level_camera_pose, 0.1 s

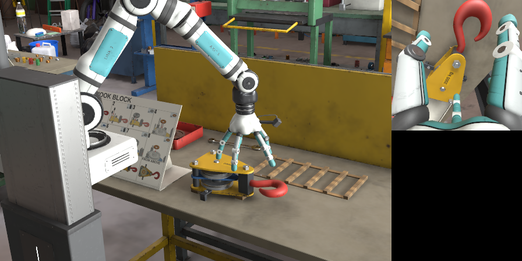R 132 688 1567, 0 100 0, -91 0 -42, 156, tips 0 -86 148, 104 -34 137, 50 69 148, -51 70 148, -103 -34 137. Base. Camera 833, -1 35 94, 100 4 0
R533672642500600500409500458156t500500500i500500500m500500500r500500500l500500500 B500500500

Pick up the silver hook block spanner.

R533672642500600500409500458158t500495498i509497492m503504498r498503498l491497493
